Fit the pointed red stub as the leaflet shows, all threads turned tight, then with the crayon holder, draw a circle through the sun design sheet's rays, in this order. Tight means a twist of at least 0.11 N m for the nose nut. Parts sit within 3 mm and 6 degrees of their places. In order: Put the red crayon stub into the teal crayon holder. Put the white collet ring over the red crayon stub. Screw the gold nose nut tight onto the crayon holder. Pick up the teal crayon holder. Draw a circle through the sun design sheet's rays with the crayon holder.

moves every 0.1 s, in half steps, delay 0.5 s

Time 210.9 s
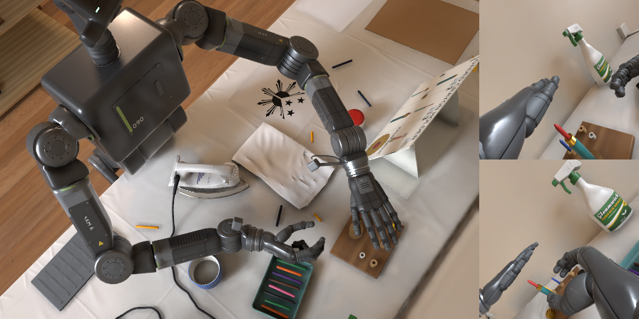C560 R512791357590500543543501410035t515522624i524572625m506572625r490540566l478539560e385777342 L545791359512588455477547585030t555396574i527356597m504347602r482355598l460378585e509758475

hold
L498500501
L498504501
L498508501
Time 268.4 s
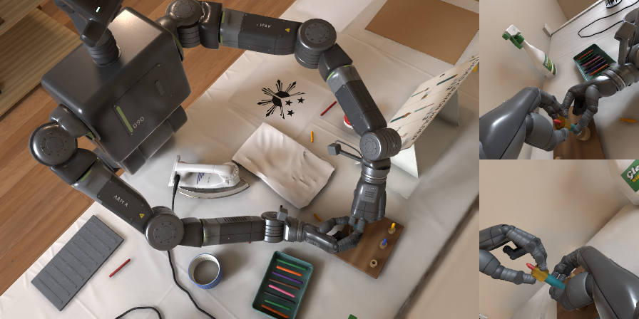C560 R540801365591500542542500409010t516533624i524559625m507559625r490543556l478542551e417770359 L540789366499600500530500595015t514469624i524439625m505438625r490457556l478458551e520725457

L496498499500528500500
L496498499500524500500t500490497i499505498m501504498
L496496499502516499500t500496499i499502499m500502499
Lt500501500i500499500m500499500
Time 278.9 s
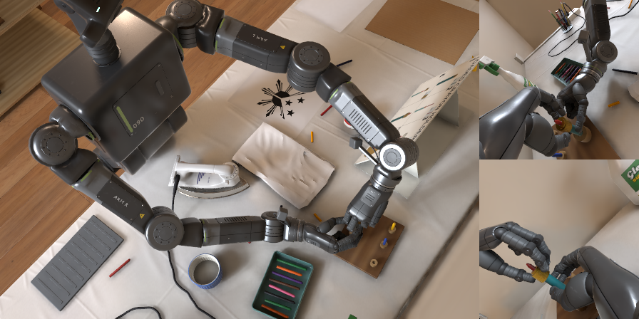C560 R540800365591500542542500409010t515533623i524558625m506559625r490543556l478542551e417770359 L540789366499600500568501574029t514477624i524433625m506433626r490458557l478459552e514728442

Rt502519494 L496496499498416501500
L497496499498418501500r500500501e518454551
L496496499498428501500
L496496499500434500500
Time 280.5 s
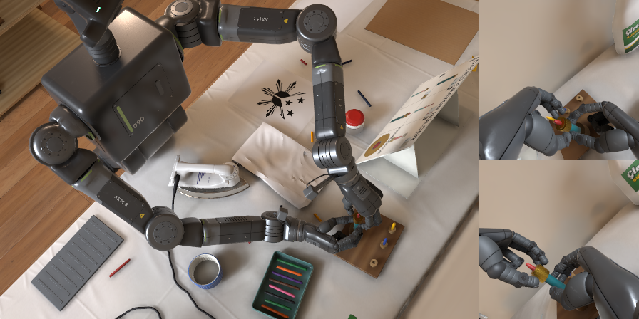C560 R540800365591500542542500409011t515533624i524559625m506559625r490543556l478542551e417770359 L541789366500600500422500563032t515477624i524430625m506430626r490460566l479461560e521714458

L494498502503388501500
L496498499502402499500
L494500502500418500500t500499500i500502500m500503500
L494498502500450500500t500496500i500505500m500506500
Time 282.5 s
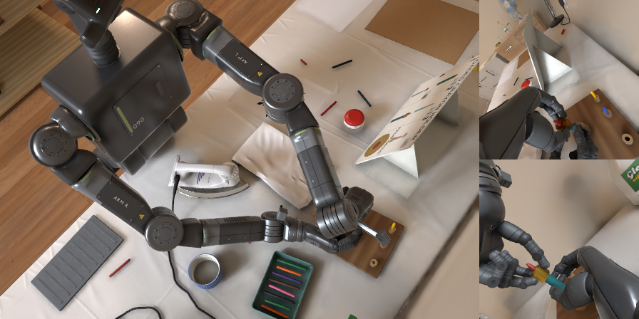C560 R540800365591500542542500409011t515533624i524559625m506559625r490543556l478542551e417771358 L540789366500600500445500417017t516471625i524439625m507439626r490460563l479461557e498725417

L498498501500520500500l500499498
L499498503500524500500t500487496r500499498
L498498501500528500500l500499499
L498498501500530500500t499486496i498507498r499499499l500499499e523486528
L498498501500532500500
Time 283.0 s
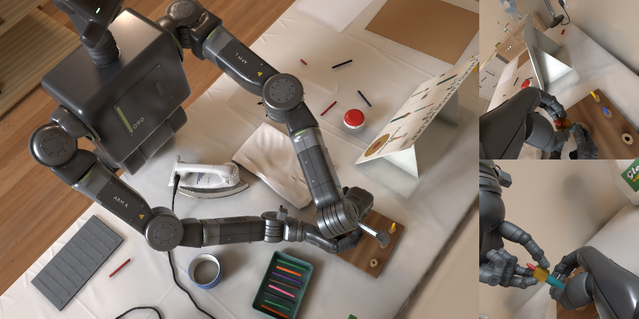C560 R540800365591500542542500409011t515533624i524559625m506559625r490543556l478542551e417771359 L540789366500600500444500417017t516471625i524439625m506439626r490460559l479460553e499725417

L498498501500532500500
L498498501500536500500t499485496r500498499
L498498501498538501500
L498498501498542501500
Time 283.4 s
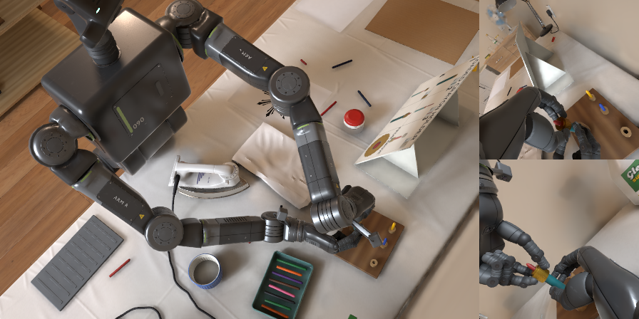C560 R540800365591500542542500409011t515533624i524559625m506559625r490543556l478542551e417771359 L541789366500600500432500427016t516471624i524439625m506440626r490459557l478459552e503724422

L498498501500544500500
L498498501500548500500e524484538
L498498501500552500500
L498498501500560500500
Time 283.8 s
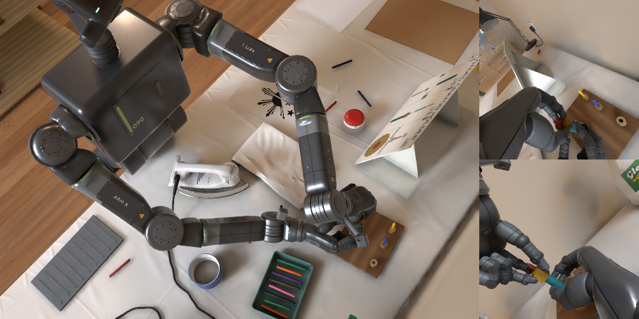C560 R540800365591500542542500409011t515533624i524559625m506559625r490543556l478542551e417770359 L541789366500600500417500445016t516471624i523439625m506440626r490458556l478458551e508721427

L498498501500570500500
L498498501498582501500e528486566
L497498499498596501500
L497498499498602501500
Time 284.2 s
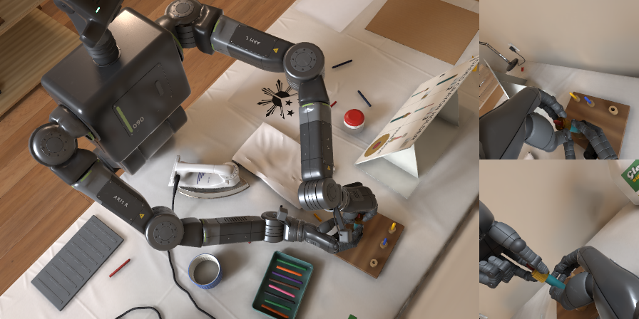C560 R540800365591500542542500409011t515533624i524559625m506559625r490543556l478542551e417770359 L541789366500600500404500472016t516471625i523439625m506440626r490457556l478458551e513719435

L497498499500600500500e517492564
L498498501500592500500e510478539
L497498499498580501500
L497498499498570501500
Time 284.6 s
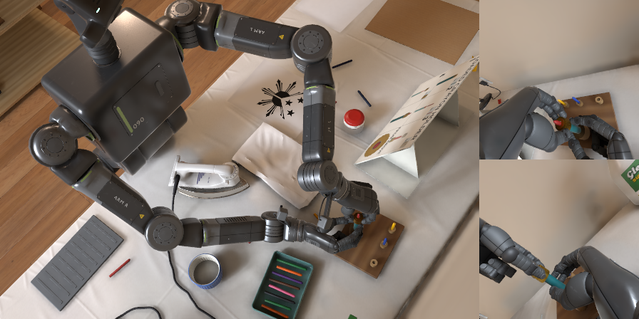C560 R540801365591500542542500409011t515533624i524559625m506559625r490543556l478542551e417770359 L541789366500600500402500520016t516471625i523439625m506440626r490457556l478458551e518716447

L498498501498564501500
L498498501498562501500
L498498501498560501500
L497498499499560498500t498485496
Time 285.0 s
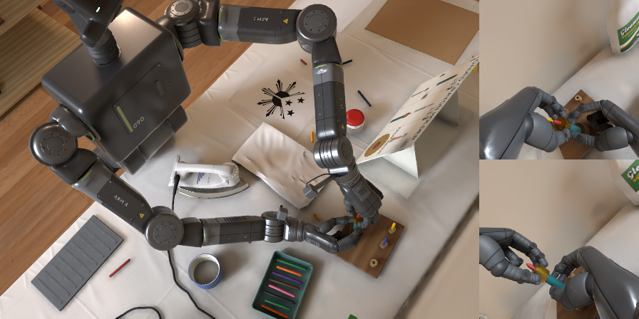C560 R540800365591500542542500409011t515533624i524559625m506559625r490543556l478542551e417770359 L540789366500600501436499577016t516471625i523439625m506440626r490457556l478458551e521713459

Rt503519493 L496498499499556498500
L496498499500552500500
L497498499500548500500
L496496499500534500500
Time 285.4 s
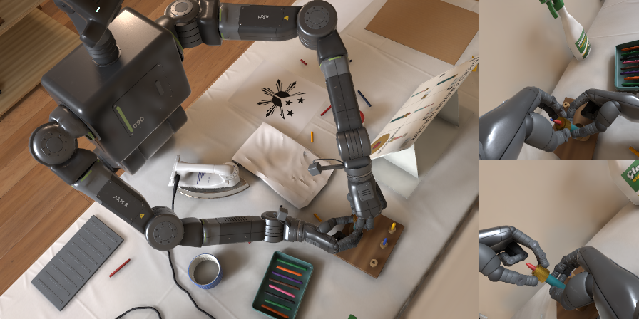C560 R540801365591500542542500409011t515533624i524559625m506559625r490543556l478542551e417770359 L540789366499600500478500597016t516471624i523439625m506440626r490457556l478458551e521715462

L496496499499516498500
hold
hold
L498498501500514500500
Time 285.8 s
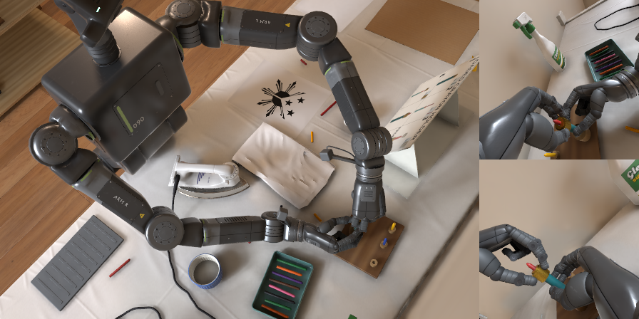C560 R540801365591500542542500409011t516533624i524559625m506559625r490543556l478542551e417770359 L540789366500600500515500599016t515470624i523439626m506440626r490457556l478458551e521723460

L498498501500530500500
L497498499500536500500t501485496i499508497
L496498499500534500500e487502458
L496496499500532500500
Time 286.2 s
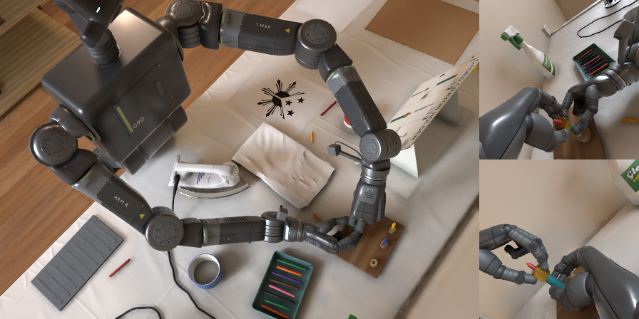C560 R540800365591500542542500409011t516533624i524559625m506559625r490543556l478542551e417770359 L540789366500600500530500595016t514470624i523439626m506440626r490457556l478458551e520725457

L496496501500530500500
L496498501500528500500
L496498501500524500500t501489497i499506498m500505498
L496496499500516500500t500496499i500502499m500502499
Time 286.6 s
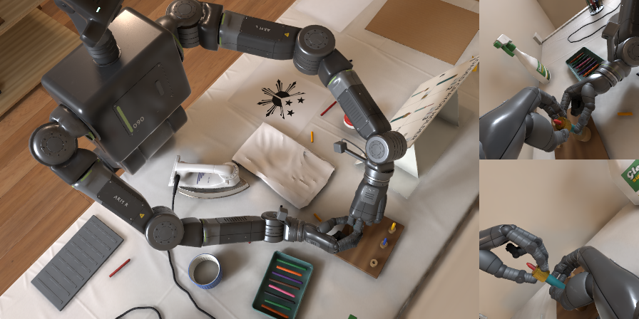C560 R540801365591500542542500409011t516533624i524559625m506559625r490543556l478542551e417770359 L540789366500600500545500589016t514470624i523439625m506440626r490457556l478458551e518727453

Lt500501500i500499500m500499500
Lt500501500i500499500
Lt500501500i500498500m500498500
Lt500502500i500497500m500497500
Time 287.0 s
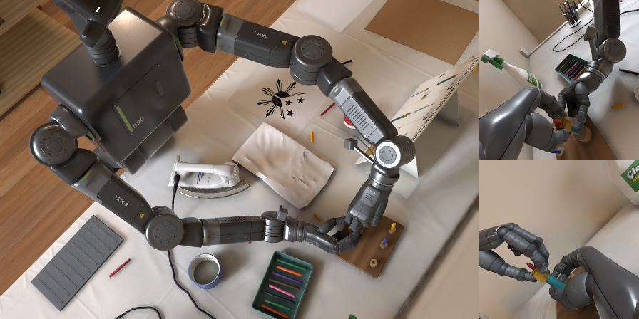C560 R540801365591500542542500409011t516533624i524559625m506559625r490543556l478542551e417770359 L540789366500600500563501578016t514470624i524439625m506440626r490457556l478458551e516727445

L498498501t500505500i500494500m500493500r500501501l500501501
Lm500493500r500500503
Lt501501499r500501505l501502505
Lr500503505l501501503
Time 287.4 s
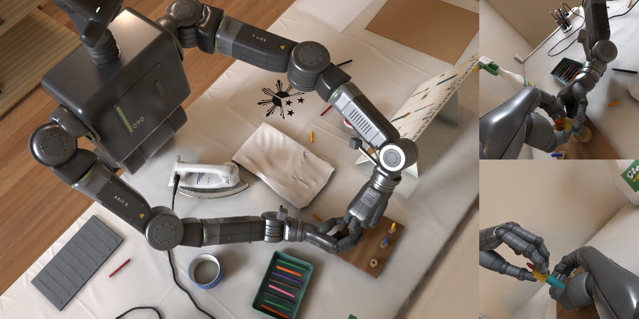C560 R540801365591500542542500409011t516533624i524559625m506559625r490543556l478542551e417770359 L540789366499600499568501573019t514472625i524438625m506439626r490457556l478458551e514727441

L496496501502494499500t501500500i500498500m501498499r500502506l501501506
L498498501502468499500r500500503
L500498500501440497500r500500503l500501504
L498496501499422498500r500500502e535478590
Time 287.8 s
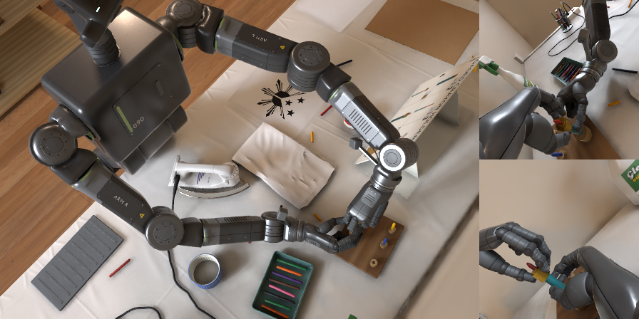C560 R540801365591500542542500409011t516533624i524559625m506559625r490543556l478542551e417770359 L540789366499600500568501573029t514476625i524433625m506433626r490457557l478459551e514727441

L496494501497416499500e529458573
L496496501498418501500
L496498499498428501500
Rt501519493i499492498m499490495 L496498499498438501500e505450509
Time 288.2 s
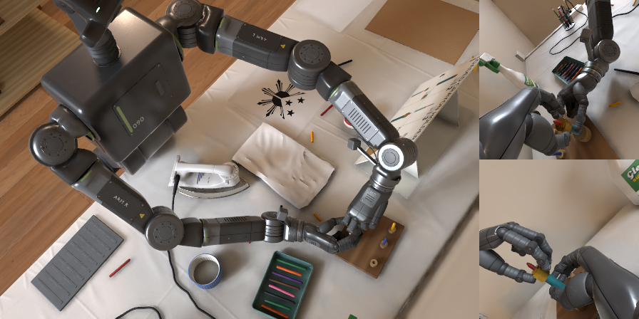C560 R540801365591500542542500409011t516533624i524559625m506559625r490543556l478542551e417770359 L540789365500600501562500578031t515476624i524430625m506430625r490459564l479460558e515727444

L497498499500440500500
L498496501500440500500e499464492
L496496499500438500500e499498498
L496498501500436500500e500526500
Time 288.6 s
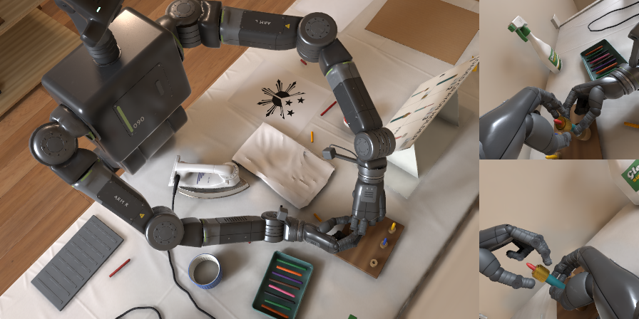C560 R540800365591500542542500409010t516533624i524559625m506559625r490543556l478542551e417770359 L541789366500600501511499599032t515477625i524430625m507430625r490459566l478461559e521720460

L498498501500432500500
L500498500500418500500
L499496498499402498500
L497496499499390498500
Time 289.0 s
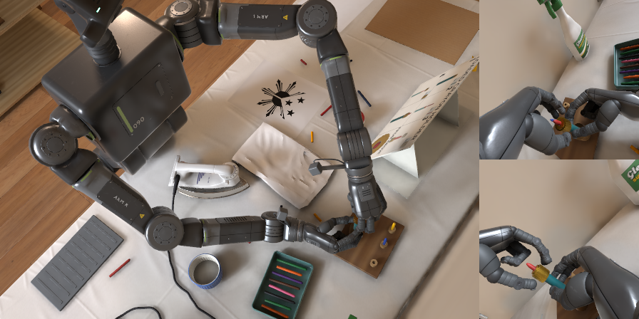C560 R540800365591500542542500409010t515533624i524559626m505559625r490543556l478542551e417770359 L541789366500600501470500595032t515477625i524430625m507430625r490459566l478461559e521711460

L497496499499388498500
L497498499502386499500e461518404
L496498501503384501500
L496498501503384501500
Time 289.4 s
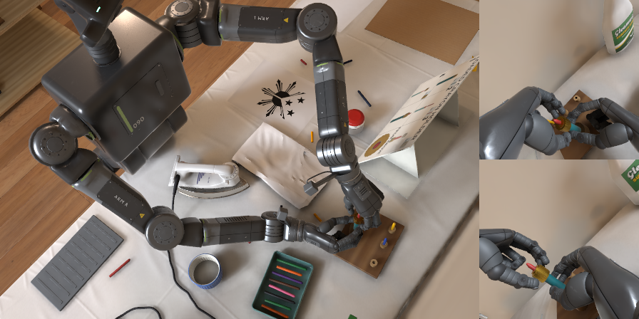C560 R540800365591500542542500409010t515533624i524559626m505559625r490543556l478542551e417770359 L541789366499600500429499570032t515477625i524430625m507430625r490459566l478461559e521715458

L494498502502388499500
L494498502502402499500
L494498500500416500500t500498500i500502500m500501500
L494500502500446500500t500494500i500505500m500504500
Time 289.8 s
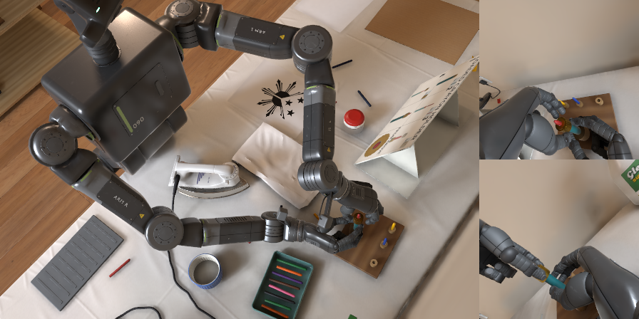C560 R540800365591500542542500409010t515533624i524559626m505559625r490543556l478542551e417770359 L541789366500600499400500502032t515477625i524430625m507430625r490459566l478461559e516719443

hold
Lt500495500i500505500m500504500
Lt500495500i500505500m500504500
Lt500495500i500505500m500504500
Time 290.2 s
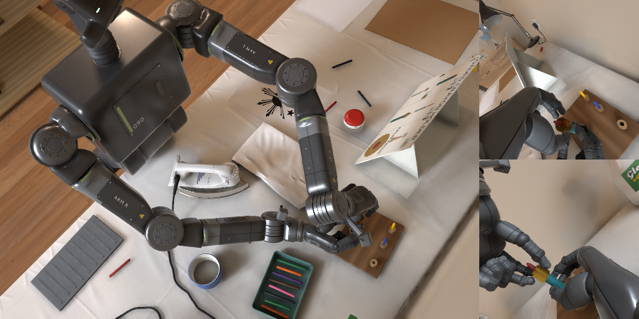C560 R540800365591500542542500409010t515533624i524559626m505559625r490543556l478542551e417770359 L541789366500600500427500432032t515477625i524430625m507430625r490459566l478461559e505724424

Lt500501500i500501500m500504500
Lm500505500
Lt500494498i499503499m500500499
Lt501487497i499506499m499501499r500500499l501500499
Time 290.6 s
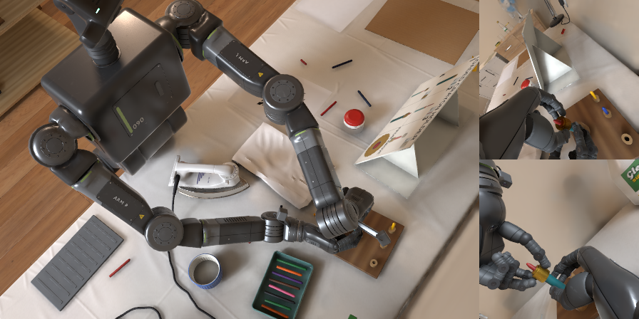C560 R540800365591500542542500409010t515533624i524559626m505559625r490543556l478542551e417770359 L541789366500600500445500417022t515472625i524435625m507434625r490459566l478461559e498726417

Lt501485496m499502498r500500497l501500497
Lt501487497i499507498m500504499
Lr500500497
Lr500500497l501499497
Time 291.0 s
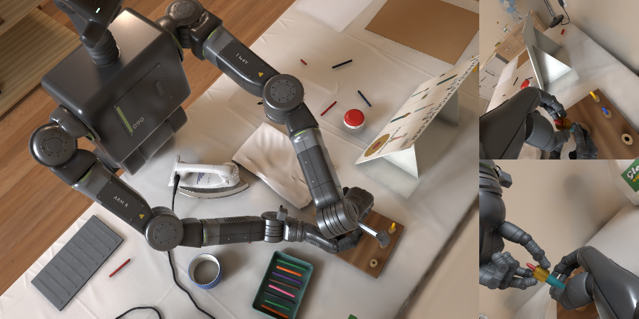C560 R540800365591500542542500409010t515533624i524559626m505559625r490543556l478542551e417770359 L541789366500600500445500417020t515472625i524437626m507438625r490459566l478461559e498726417

Rt502518494i498491497m500491496
Lm499504498r500500497
L499496503500502500500r500499497l500500498
L499496503500510500500i498508498l500500498e509490507
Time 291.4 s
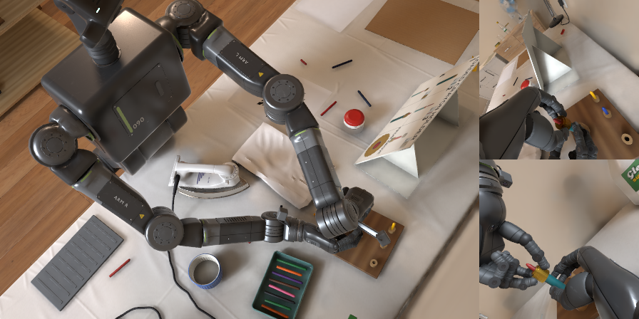C560 R540800365591500542542500409010t515533624i524559626m505559625r490543556l478542551e417770359 L541789366500600500445500417017t515469624i524437626m506437625r490459563l479461557e498726417

L499496503500518500500
L499496503500524500500r499499498l500499499
L499498503500526500500
L499496503500528500500
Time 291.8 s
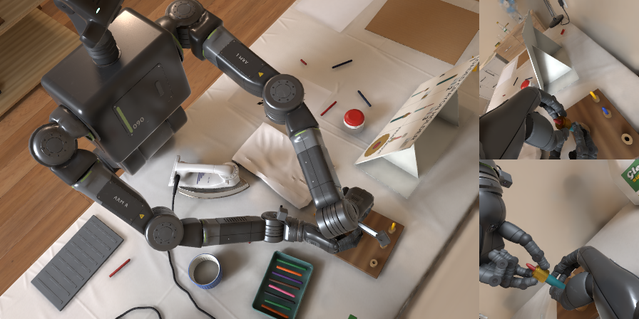C560 R540800365591500542542500409011t515533624i524559626m506559625r490543556l478542551e417770359 L541789366500600500445500417017t515469625i524438626m506438625r490459560l480460554e498726417

L498496501500530500500r500499499l500499499
L498496501500532500500
L498498501500534500500
L498498501500536500500t501487496i499508497
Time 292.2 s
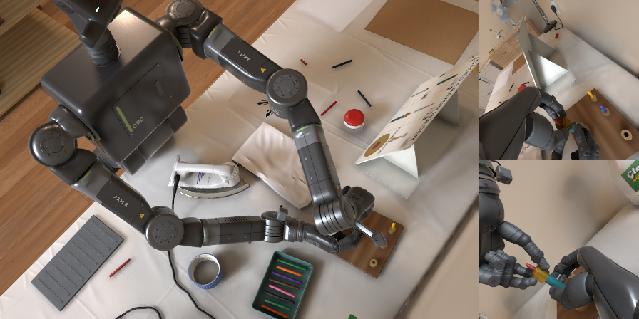C560 R540800365591500542542500409011t515533624i524559626m506559625r490543556l478542551e417770359 L541789366500600500436500423016t515469625i524438626m506438624r490458558l479460552e501724420

L498498501500538500500t501486496
L498496501500542500500i499509497
L498496501500544500500e523484534
L498496501500548500500t501485496
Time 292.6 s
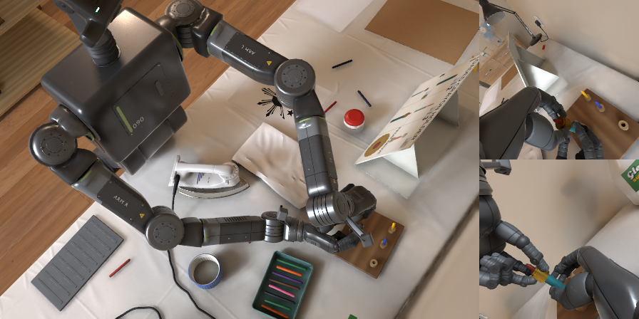C560 R540800365591500542542500409011t515533624i524559626m506559625r490543556l478542551e417770359 L541789366500600500422500438016t515469625i524438626m506438624r490457556l478459551e506723426

L498496501500552500500
L500496500500560500500t501485495m500504499
L500496500500570500500i498510497e527486556
L498498501498584501500
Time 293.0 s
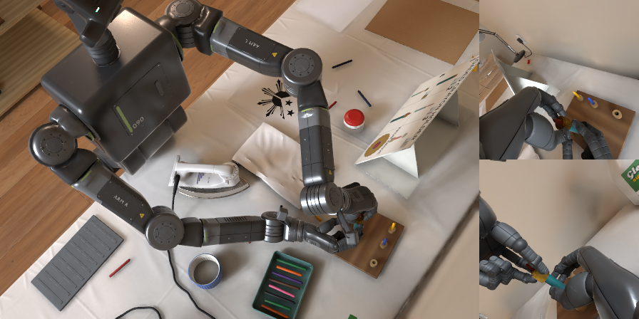C560 R540801365591500542542500409011t515533624i524559626m506559625r490543556l478542551e417770359 L541789366500600500408500461016t515469625i524438626m506438624r490457556l478458551e511722433

L497498499498580501500
L497496499497550499500
L497496499
L497496499500502500500
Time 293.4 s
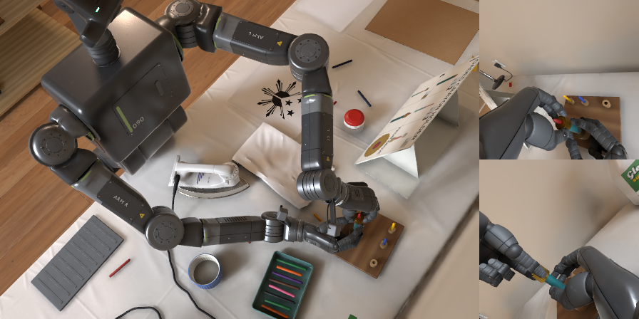C560 R540800365591500542542500409011t516533624i524559626m506559625r490543556l478542551e417770359 L541789366500600501400500496016t515469625i524438626m506438624r490457556l478458551e516719441

L497496499
hold
Lt501484495
L498498501500512500500t502481494i498512496m500506498e502494506
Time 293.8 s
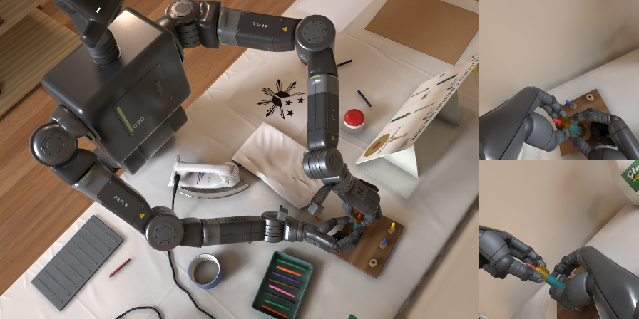C560 R540800365591500542542500409011t516533624i524559626m506559625r490543556l478542551e417770359 L541789366500600500410500543016t515469624i524438626m506438625r490457556l478458551e520717453

L497498499500524500500
L497496499498532501500
L497496499498534501500
L497498499500534500500
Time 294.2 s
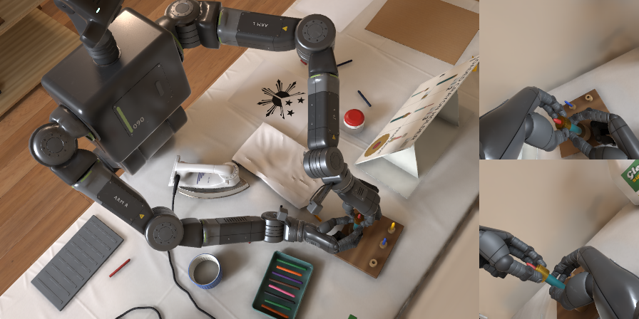C560 R540800365591500542542500409011t516533624i524559626m506559625r490543556l478542551e417770359 L541789366500600500410500544016t515469624i524438626m506438625r490457556l478458551e520717453

L497498499499534498500
L497496499500534500500
L497496499500534500500e502492512
L497496499500534500500
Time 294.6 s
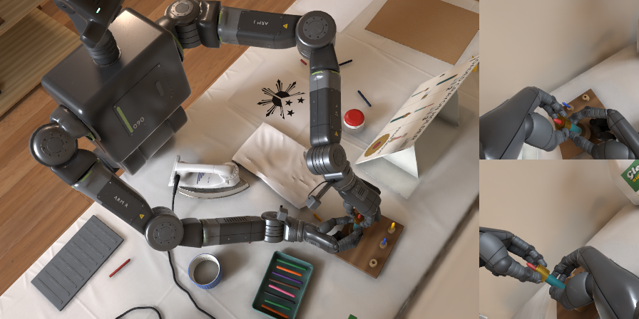C560 R540801365591500542542500409011t516533624i524559626m506559625r490543556l478542551e417771359 L541789366500600500417500556016t515469624i523438626m506439625r490457556l478458551e520716456

Rt501518493i498490496 L497498499498534501500
L497498499498534501500
L498496501500534500500
L497496499500534500500
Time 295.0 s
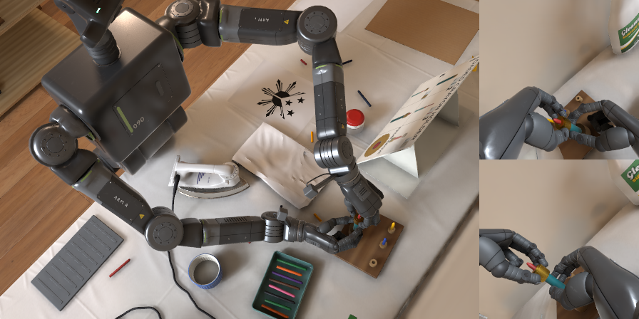C560 R540801365591500542542500409011t516533624i524559626m506559625r490543556l478542551e417771358 L541789366500600500433500574016t515469624i523438626m506439625r490457556l478458551e521716460

L497496499500534500500
L496496499499534498500
L496496499497534499500
L496498499498534501500
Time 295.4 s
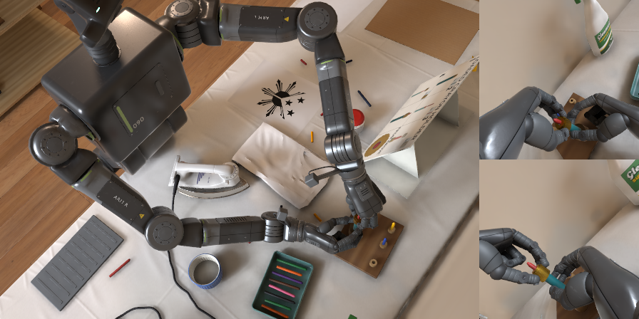C560 R540801365591500542542500409010t516534624i524559626m506559625r490543556l478542551e417770359 L541789366499600500452500588016t515469624i523438626m506439625r490457556l478458551e521716462

L497498499500534500500e497518492
L497496499500534500500
L496496499500534500500
L496496499500534500500
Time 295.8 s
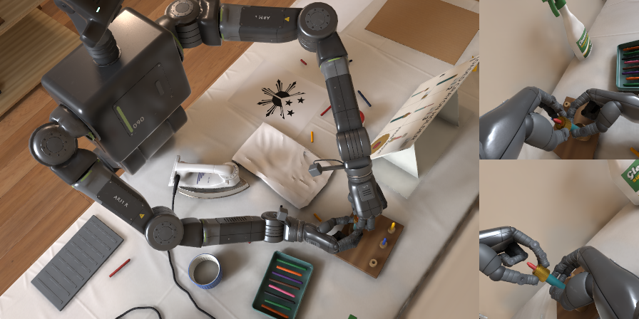C560 R540800365591500542542500409010t516533624i524559625m506559625r490543556l478542551e417770359 L541789366500600500474500597016t515469624i523438626m506439625r490457556l478458551e522717462

L496498499500534500500t500481494
L496496499499528498500
L496496499499520498500
L496496499500514500500
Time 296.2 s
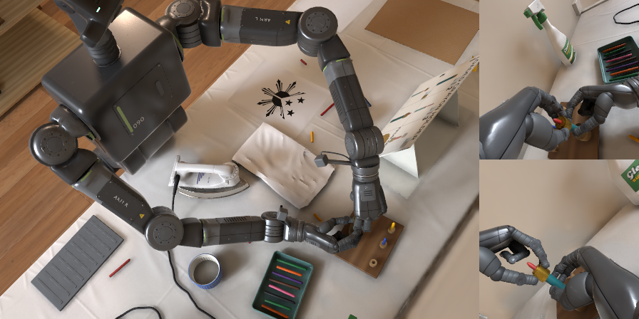C560 R540801365591500542542500409010t516533624i524559625m506559625r490543556l478542551e417770359 L541789366500600500497500600016t515469624i523438626m506439625r490457556l478458551e521721462

L497496499500512500500
L496498501500498500500t498481494i498513495m501504498
hold
Rt500518494m500492497
